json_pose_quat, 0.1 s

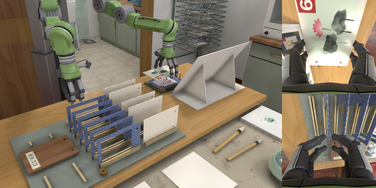R 418 -509 158, 11 -5 -99, 86 -50 13, 14, tips 18 -15 147, 18 15 146, -18 15 147, -18 -14 146. L 624 58 88, 0 0 -100, -87 50 0, 119, tips 18 68 147, 18 -67 148, -18 -67 147, -18 67 147. Base. Camera 979 -1184 651, -33 81 -49, 92 39 2
{"right": {"position": [0.418, -0.509, 0.158], "rotation": [0.052, 0.865, 0.498, 0.036], "gripper": 0.014, "thumb": [0.018, -0.015, 0.147], "index": [0.018, 0.015, 0.146], "middle": [-0.018, 0.015, 0.147], "ring": [-0.018, -0.014, 0.146]}, "left": {"position": [0.624, 0.058, 0.088], "rotation": [0.001, 0.500, -0.866, 0.001], "gripper": 0.119, "thumb": [0.018, 0.068, 0.147], "index": [0.018, -0.067, 0.148], "middle": [-0.018, -0.067, 0.147], "ring": [-0.018, 0.067, 0.147]}, "base": [0.000, 0.000, 0.000]}

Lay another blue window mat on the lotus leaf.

{"right": {"position": [0.418, -0.511, 0.158], "rotation": [0.058, 0.864, 0.499, 0.034], "thumb": [0.018, -0.014, 0.147]}, "left": {"position": [0.624, 0.059, 0.088], "gripper": 0.104, "thumb": [0.018, 0.050, 0.150], "index": [0.018, -0.040, 0.151], "middle": [-0.018, -0.039, 0.151], "ring": [-0.018, 0.038, 0.151]}}
